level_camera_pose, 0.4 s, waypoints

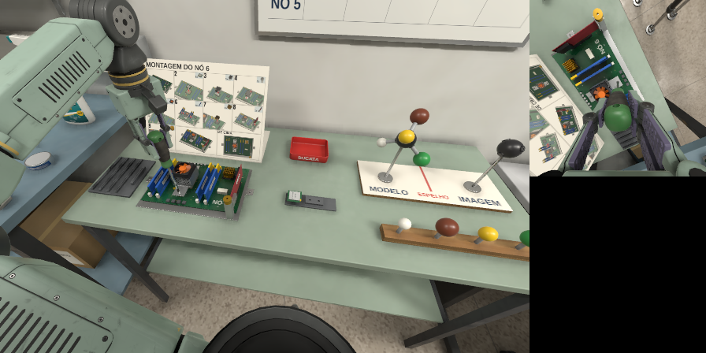R -249 332 427, 0 100 0, -63 0 -77, 32. Base. Head 9 46. Camera 529, 0 72 70, 100 0 0
R438583357500600500437500423032 B500500500 E500500

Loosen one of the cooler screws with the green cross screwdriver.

R438584356500600500518500402023
